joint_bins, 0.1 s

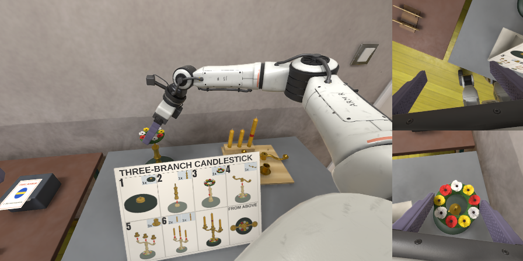R joints 101 49 -106 84 -75 51 168, 628 -222 222, 40 37 -84, 67 -74 -1, 93. L joints 126 33 -105 87 -60 97 -128, 470 170 384, 0 0 -100, 0 -100 0, 128. Torso joints 375. Base. Head -38 37. Camera 139 -53 599, 63 -49 -60, -61 -79 0

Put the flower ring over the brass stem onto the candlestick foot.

127 128 127 129 126 126 129 175 128 128 128 128 128 128 128 255 128 128 128 128 128 128
